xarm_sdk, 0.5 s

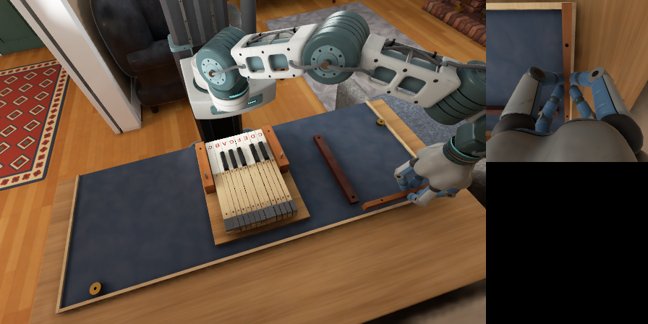R 611 389 68, -1 1 -100, 69 -72 -1, 16, tips 0 -17 156, 18 0 156, 0 18 156, -17 0 156. Base. Camera 751 -75 621, -55 11 -83, 29 96 -6
arm.set_servo_cartesian([610.8, 388.5, 68.0, -179.4, -0.1, 43.9])
arm.set_gripper_position(85)
arm.move_thumb(0.0, -17.2, 156.2)
arm.move_index(17.6, 0.0, 156.4)
arm.move_middle(0.0, 17.8, 156.1)
arm.move_ring(-17.2, 0.0, 156.4)
base.move(0.0, 0.0, 0.0)

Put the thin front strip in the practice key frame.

arm.set_servo_cartesian([536.5, 309.6, 111.9, -179.4, 0.0, 43.9])
arm.set_gripper_position(6)
arm.move_thumb(0.0, 0.4, 146.4)
arm.move_index(-9.2, 0.0, 139.3)
arm.move_middle(0.0, -8.1, 140.0)
arm.move_ring(9.4, 0.0, 139.3)
